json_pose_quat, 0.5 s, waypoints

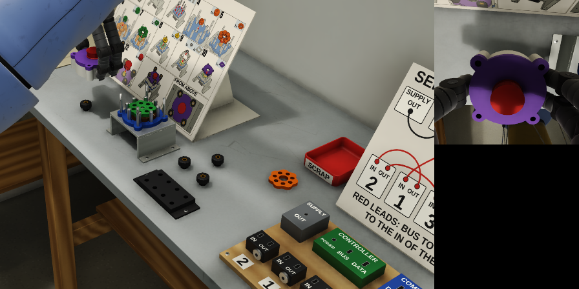R 620 138 124, 0 -1 -100, -11 -99 1, 74, tips 0 -49 176, 15 48 178, -15 48 178. Camera -158 -977 832, 60 57 -56, 71 -70 5
{"arm": {"position": [0.620, 0.138, 0.124], "rotation": [0.003, 0.998, -0.055, -0.001], "gripper": 0.074, "thumb": [0.000, -0.049, 0.176], "index": [0.015, 0.048, 0.178], "middle": [-0.015, 0.048, 0.178]}}

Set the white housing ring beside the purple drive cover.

{"arm": {"position": [0.620, 0.248, 0.065], "rotation": [-0.001, 0.998, -0.055, 0.001], "gripper": 0.059, "thumb": [0.000, -0.027, 0.173], "index": [0.015, 0.030, 0.176], "middle": [-0.015, 0.032, 0.176]}}
